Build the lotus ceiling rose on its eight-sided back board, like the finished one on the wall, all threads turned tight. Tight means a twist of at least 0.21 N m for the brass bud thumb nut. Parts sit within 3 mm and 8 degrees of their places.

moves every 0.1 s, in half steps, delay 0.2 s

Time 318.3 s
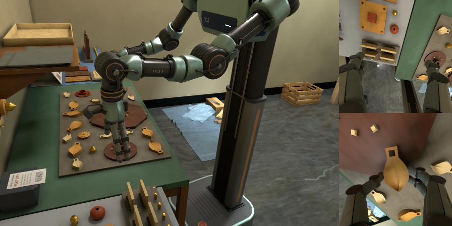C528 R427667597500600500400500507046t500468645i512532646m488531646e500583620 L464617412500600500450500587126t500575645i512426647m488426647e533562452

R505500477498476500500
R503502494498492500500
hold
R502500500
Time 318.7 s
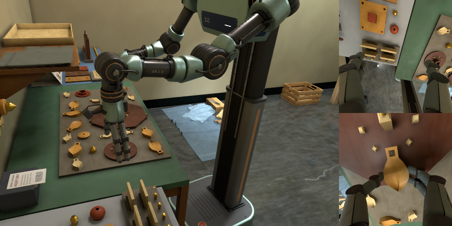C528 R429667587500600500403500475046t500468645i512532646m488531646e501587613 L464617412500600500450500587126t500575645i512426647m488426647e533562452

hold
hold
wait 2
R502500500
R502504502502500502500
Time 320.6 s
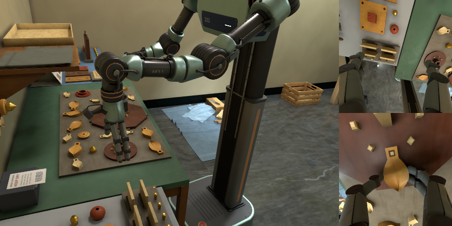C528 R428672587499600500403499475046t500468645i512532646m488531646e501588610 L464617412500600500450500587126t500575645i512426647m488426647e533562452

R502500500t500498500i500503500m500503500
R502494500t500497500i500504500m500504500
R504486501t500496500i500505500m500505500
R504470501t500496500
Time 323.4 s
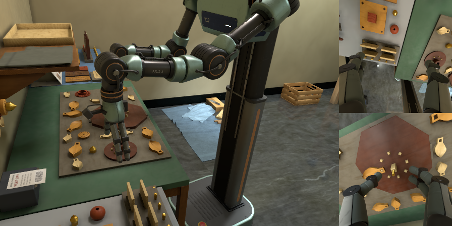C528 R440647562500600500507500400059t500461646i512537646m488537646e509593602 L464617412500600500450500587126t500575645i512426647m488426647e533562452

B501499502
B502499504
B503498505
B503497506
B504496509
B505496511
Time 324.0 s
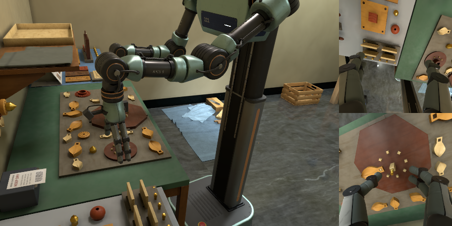C528 R440647561500600500507500400059t500461646i512537646m488537646e508593601 L465617411500600500449500586126t500575645i512426647m488426647e533562452

B506496511
B506495512
B506494514
B507494515
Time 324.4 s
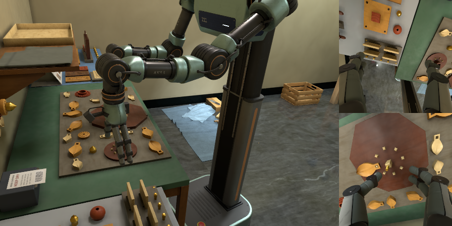C528 R436647557500600500510500401059t500461646i512537646m488537646e504593599 L466617408500600500447500585126t500575645i512426647m488426647e534562451

B508494515
B508494516
B508494517
B508493518
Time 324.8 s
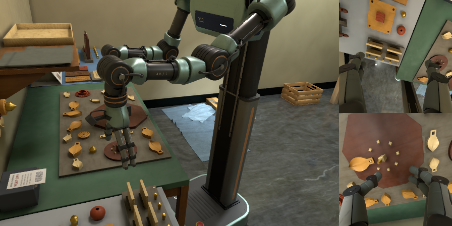C528 R432647552500600500515500401059t500461646i512537646m488537646e498593597 L468617404500600500443500582126t500575645i512426647m488426647e534562450

B508493518
B508493517
B508494517
B508494516
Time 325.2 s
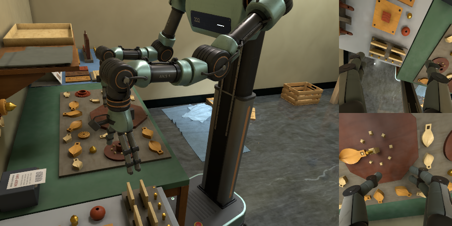C528 R427647545500600501520501402059t500461646i512537646m488537646e490593593 L471617399500600500439500579126t500575645i512426647m488426647e534562448

B508494516
B508494515
B507495514
B506495513
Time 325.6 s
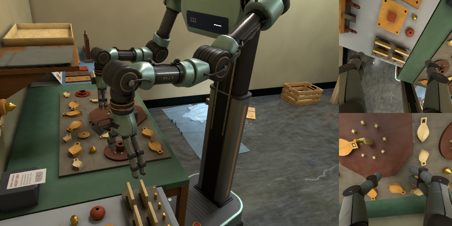C528 R424647539500600500524500403059t500461646i512537646m488537646e484593589 L474617396500600500435500576126t500575645i512426647m488426647e535562447

B505495511
B504496509
B504497508
B503497507
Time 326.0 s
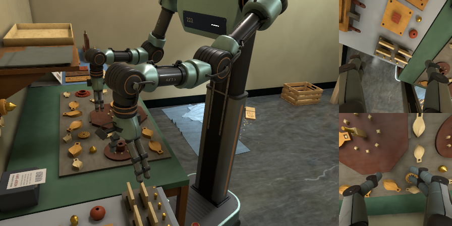C528 R420648532500600501529501404059t500461646i512537646m488537646e479593586 L477617392500600500432500573126t500575645i512426647m488426647e535562446

B502498505
B502499503
hold
B501499501
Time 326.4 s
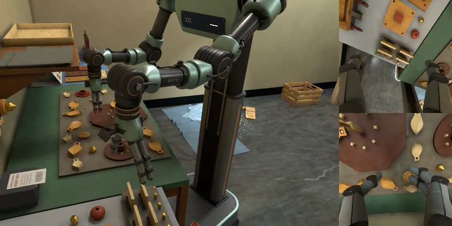C528 R419647530500600501531501405059t500461646i512537646m488537646e476593585 L478617390500600500431500572126t500575645i512426647m488426647e536562446

B500499502
B501499504
B502498505
B503497506
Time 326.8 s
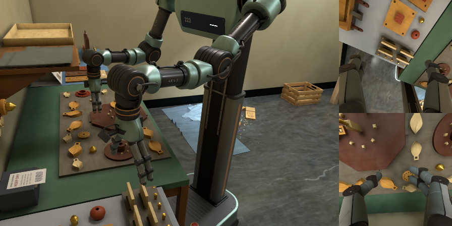C528 R418647529500600501531500405059t500461646i512537646m488537646e475593584 L478617389500600500430500571126t500575645i512426647m488426647e536562445

B504497507
B504497508
B504497508
B504497508
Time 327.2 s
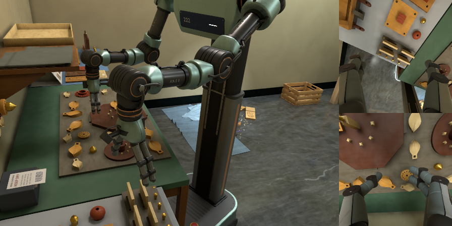C528 R417647526500600500533500406059t500461646i512537646m488537646e473593583 L480617388500600500429500570126t500575645i512426647m488426647e536562445

B504497507
B503498507
B502498506
B501499504
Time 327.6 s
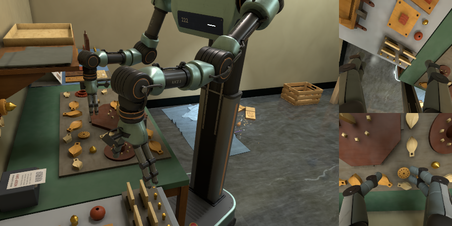C528 R415647523500600500535500406059t500461646i512537646m488537646e470593580 L481617386500600500427500569126t500575645i512426647m488426647e536562444

B501499502
R500498500
hold
hold
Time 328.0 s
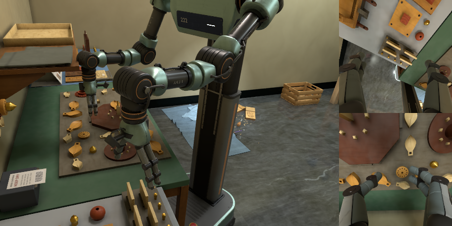C528 R415647521500600500536500407059t500461646i512537646m488537646e469593579 L483617385500600500426500568126t500575645i512426647m488426647e537562444

R500500500
hold
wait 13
R501502510500508500500t500499500i500501500m500502500
R502504527498520500500
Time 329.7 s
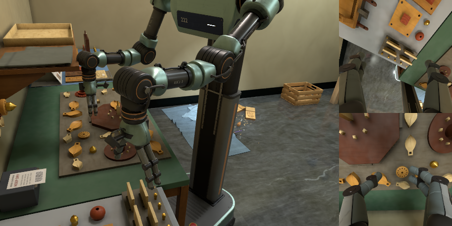C528 R415648521500600500536500407059t500461646i512537646m488537646e469593579 L483617385500600500426500568126t500575645i512426647m488426647e536562444

R506508561498546500500m500501500
R509510596500570500500
R511514621500586500500
R512516627500594500500
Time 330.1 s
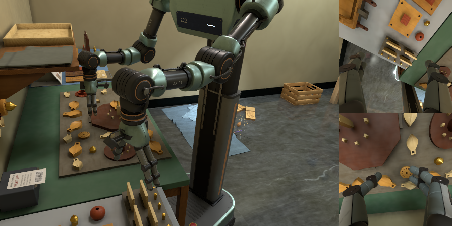C528 R415649527500600500520500402060t500461646i512538646m488538646e468592587 L482617385500600500426500568126t500575645i512426647m488426647e536562444

R512518627500598500500
R511520627500600500500
R512524633500604500500
R512524633500604500500
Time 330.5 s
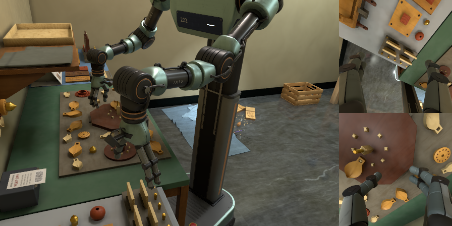C528 R417653554500600500454500411061t500461646i512538646m488538646e465579616 L482617386500600500426500568126t500575645i512426647m488426647e536562444

R512524633500604500500
R512524631500602500500
R512524631500602500500
R512524633500604500500
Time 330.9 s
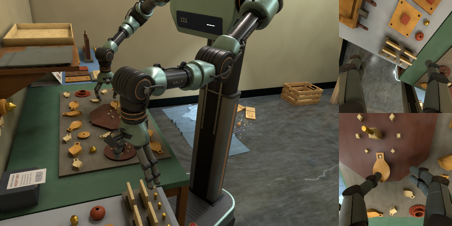C528 R419658583500600500405501469061t500461646i512538646m488538646e457553635 L482617385500600500426500568126t500575645i512426647m488426647e536562444

R512522629500600502500
R512520633500604502500
R512518631500602500500
R512516631500600500500
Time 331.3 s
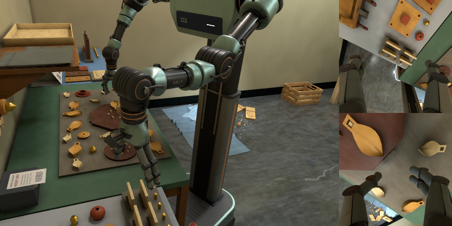C528 R421664612500600500410500544061t500461646i512538646m488538646e451537638 L482617385500600500426500568126t500575645i512426647m488426647e536562444

R512510627500596500500
R511508623502594500500
R510504588500570500500
R509504554500544500500
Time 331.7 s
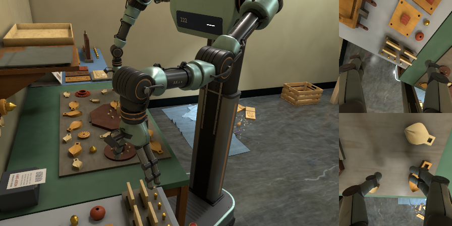C528 R423668640500600500465501594061t500461646i512538646m488538646e456537642 L482617385500600500426500568126t500575645i512426647m488426647e536562444

R504504527502522500500
R503504506
hold
R502498500500500500500
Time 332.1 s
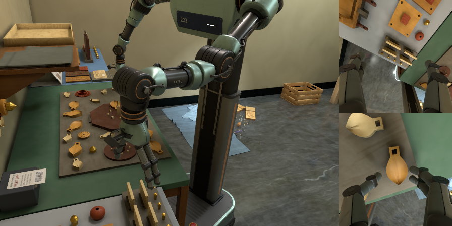C528 R424669654500600500502500600061t500461646i512538646m488538646e462542643 L482617385500600500426500568126t500575645i512426647m488426647e536561444

hold
hold
R504504501500500502500
R504510501
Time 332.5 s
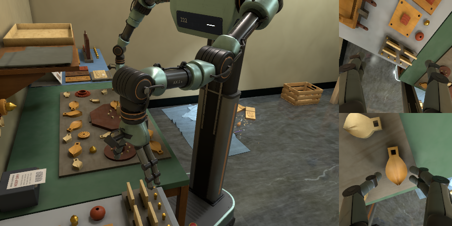C528 R424670654501600500502500600061t500461646i512538646m488538646e462542643 L482617385500600500426500568126t500575645i512426647m488426647e536561444

R504514501
R504518501
R504518501
R502512500
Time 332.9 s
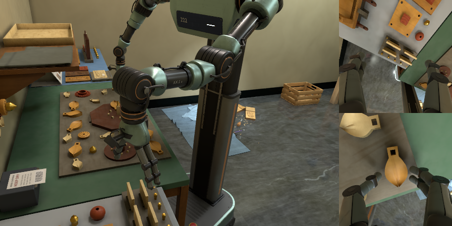C528 R424672654500600500502500600061t500461646i512538646m488538646e464545642 L482617385500600500426500568126t500575645i512426647m488426647e536561444

R502506500
hold
hold
Rt500504500i500496500m500496500
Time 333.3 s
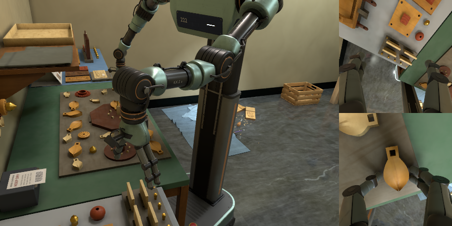C528 R424675654500600500503500600061t500461646i512538646m488538646e466550641 L482617385500600500426500568126t500575645i512426647m488426647e536561444

Rt500512500i500488500m500488500
hold
R502496500t500505499i500496500m500496500
R502494500t500510497i500493498m500495498
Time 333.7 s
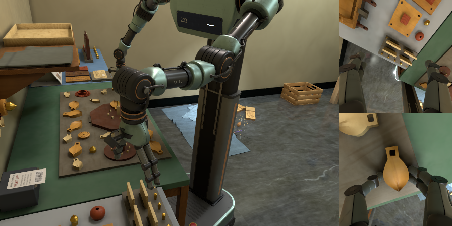C528 R424675654500600500503500600054t500465646i512535646m488535646e466550641 L482617385500600500426500568126t500575645i512426647m488426647e536561444

R502490498t500517495i500488497m500490497
R501484494i500487497m500488497
R504478482t500518495i500485497m500487498
R511478453500498500500
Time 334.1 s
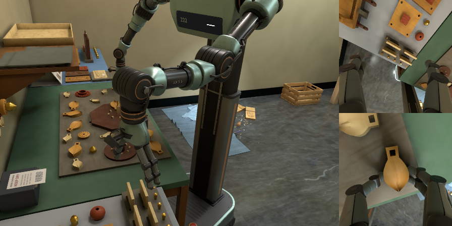C528 R424674654500600500502500600047t500468645i512533646m488532646e465549642 L482617385500600500426500568126t500575645i512426647m488426647e536561444

R515482421500494500500
R521484394500490500500i500485497
R527484381500488500500
R532482375500488500500
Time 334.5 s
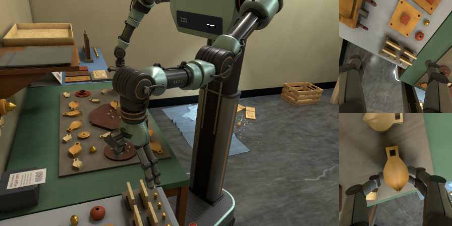C528 R426670642500600500499500600046t500469645i512532646m488531646e461541643 L482617385500600500426500568126t500575645i512426647m488426647e536561444

R537480382500490500500
R543476381500490500500
R549474382500490500500
R558478387500490500500
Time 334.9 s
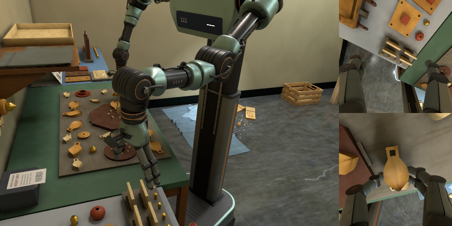C528 R433667615500600500490500600046t500469645i512532646m488531646e456536642 L482617385500600500426500568126t500575645i512426647m488426647e536562444

R564486392498488500500
R567494398498488500500
R568502403498490500500
R565506412500492500500
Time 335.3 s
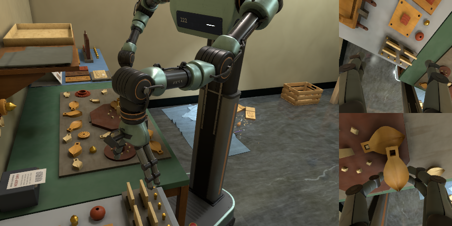C528 R446663591500600500482500598046t500469645i512532646m488531646e466546643 L482617385500600500426500568126t500575645i512426647m488426647e536562444

R557510425500492500500
R537510453
R519510480500498500500
R506510497
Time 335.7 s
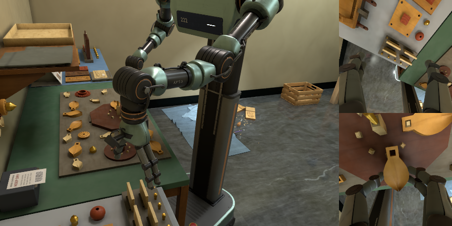C528 R457665575500600500476500597046t500469645i512532646m488531646e492568635 L482617385500600500426500568126t500575645i512426647m488426647e536562444

R502508502
hold
hold
hold
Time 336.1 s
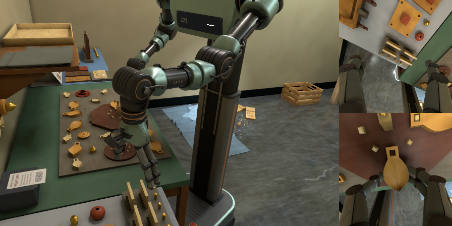C528 R459667572500600500475500597046t500469645i512532646m488531646e497572632 L482617385500600500426500568126t500575645i512426647m488426647e536561444

R502498500500498500500
R504498503500496500500
R503500505
R503506505
R502510502
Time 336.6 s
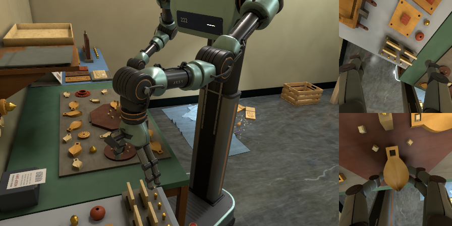C528 R459667572500600500474500597046t500469645i512532646m488531646e497572632 L482617385500600500426500568126t500575645i512426647m488426647e536562444

R502510500
R502510500
R502508500
R502510500
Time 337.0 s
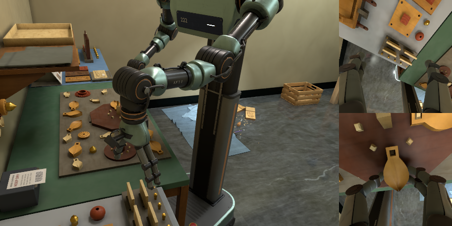C528 R460669573500600500474500596046t500469645i512532646m488531646e498573631 L482617385500600500426500568126t500575645i512426647m488426647e536562444

hold
R500504502
hold
hold
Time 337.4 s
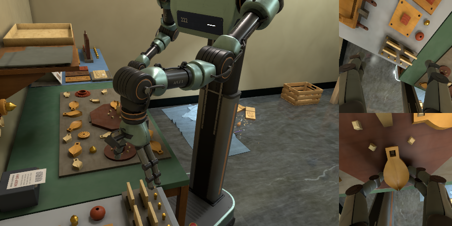C528 R460671572500600500474500596046t500469645i512532646m488531647e499574630 L483617385500600500426500568126t500575645i512426647m488426647e536561444

Rt500516496m500487497
R500500502500498500500t500508499i500493499m500494499
Rt500499500i500501500m500501500
Rt500499500i500502500m500502500
R502498502t500498499i500503500m500503500
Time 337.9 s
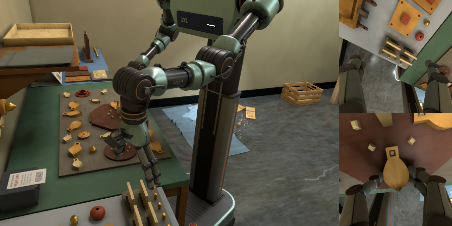C528 R460671573500600500473500596046t500468645i512532646m488531646e499574630 L483617385500600500426500568126t500575645i512426647m488426647e536561444

R502490502t500497500i500504500m500504500
R502478502t500496500i500504500m500505500
R502466500i500502500
R503460496500496500500i500501500m500502500
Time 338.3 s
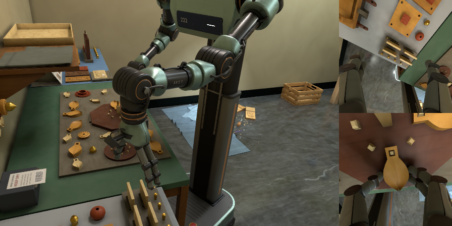C528 R460671573500600500473500596052t500465645i512535646m488534646e499574630 L482617385500600500426500568126t500575645i512426647m488426647e536562444

R501464480500480502500
R500476460500460500500t500499500
R499488433500438500500
R498496415500422500500
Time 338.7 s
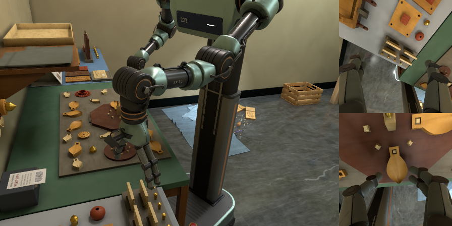C528 R459663571500600500467500594058t500462645i512537646m488537646e496571633 L482617385500600500426500568126t500575645i512426647m488426647e536562444

R497502407500412500500
R497504405500408500500
R499506421500422500500
R500506445500444500500
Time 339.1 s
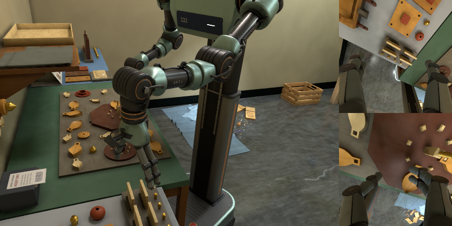C528 R459662554500600500423500564058t500462645i512537646m488537646e505584616 L482617385500600500426500568126t500575645i512426647m488426647e536562444

R500504470500468502500
R501502490500488502500
hold
R500500502
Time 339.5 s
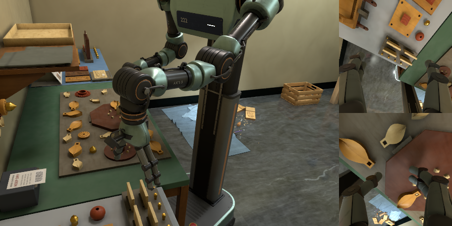C528 R458664541500600500403500525059t500462645i512537646m488537646e510591600 L482617385500600500426500568126t500575645i512426647m488426647e536562444

R500500502
hold
hold
B499500504
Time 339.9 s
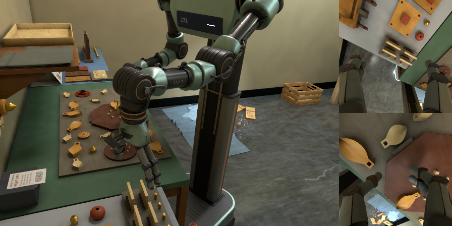C528 R458664541499600500403499524059t500462645i512537646m488537646e510591600 L482617385500600500426500568126t500575645i512426647m488426647e536562444

B497500514
B493500528
B490499542
B487499554
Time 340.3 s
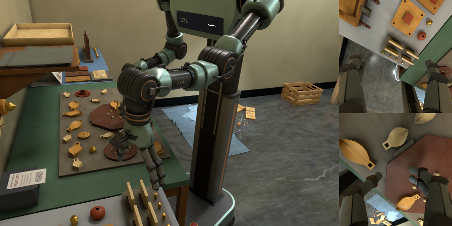C528 R459664539500600500402500522059t500462645i512537646m488537646e510591600 L487617384500600500424500566126t500575645i512426647m488426647e539562444

B485499563
B483499570
B483499573
B483498574
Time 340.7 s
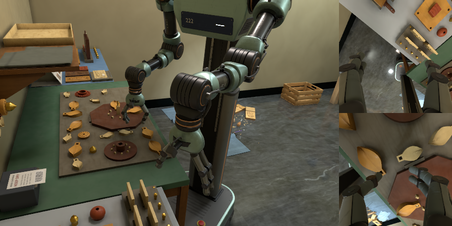C528 R464664530499600500400499507059t500462645i512537646m488537646e505591597 L514617381500600500416500554126t500575645i512426647m488426647e558562448

B483498570
B484499567
B486499560
B489499549
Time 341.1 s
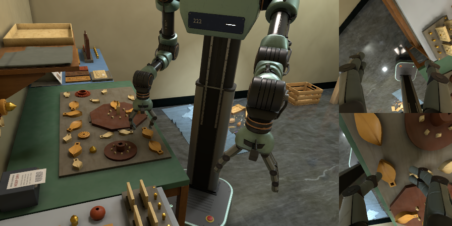C528 R475664517499600500401499483059t500462645i512537646m488537646e499591592 L561617384500600500405500532126t500575645i512426647m488426647e583562458

B491499537
B495500523
B498500510
hold
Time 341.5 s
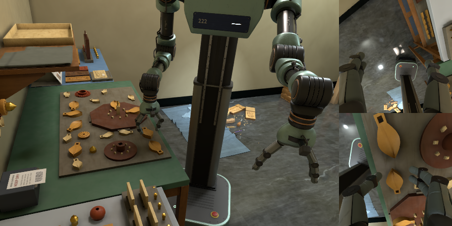C528 R483664511499600500405499470059t500462645i512537646m488537646e496591588 L586617391500600500402500519126t500575645i512426647m488426647e599562468

hold
hold
hold
hold
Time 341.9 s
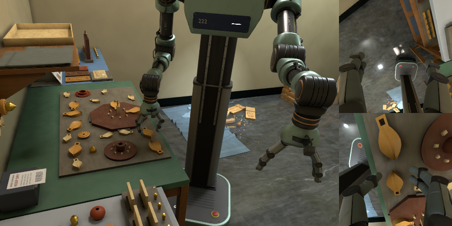C528 R483664510499600500405499469059t500462645i512537646m488537646e496591587 L587617391500600500402500518126t500575645i512426647m488426647e601561469

R507502493500496500500t500499500i500501500m500501500
R513506480500492498500
R526510457500484500500
R537512441500476500500i500501500
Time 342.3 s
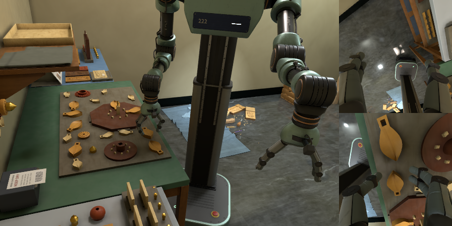C528 R484664509500600500405499468059t500462645i512537646m488537646e496591587 L587617391500600500402500518126t500575645i512426647m488426647e601562470

R538512443500478500500
R528512459500484500500
R513512482
R503508496
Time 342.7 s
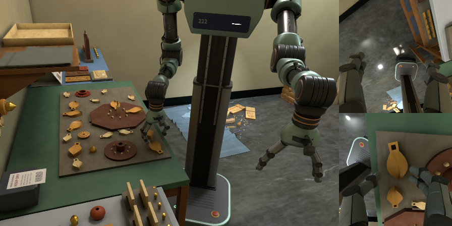C528 R491668497500600500411500453060t500461645i512538646m488538646e505594575 L587617391500600500402500518126t500575645i512426647m488426647e601562470

R500504502
hold
hold
hold
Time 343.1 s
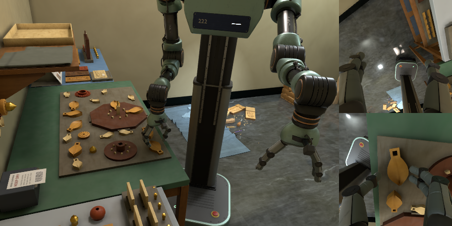C528 R492669496500600500412500452060t500461645i512538646m488538646e507595573 L587617391500600500402500518126t500575645i512426647m488426647e601562470

R496504501
R494510503
R494518503
R495520503
